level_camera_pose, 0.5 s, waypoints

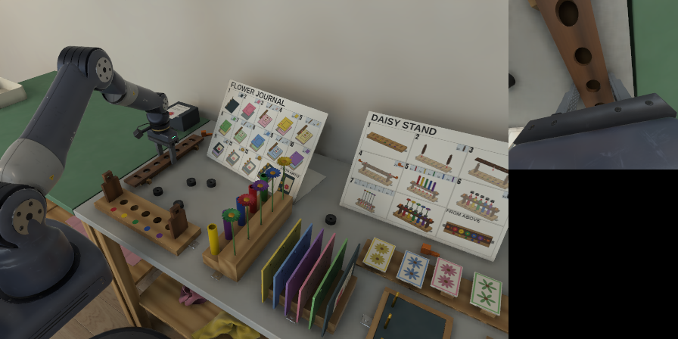R -341 705 1026, 0 100 -1, -84 1 55, 55. Base. Camera 727, -1 60 80, 100 2 0
R415676507500600499416501555055 B500500500

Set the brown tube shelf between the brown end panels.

R425649486500600499400500500045
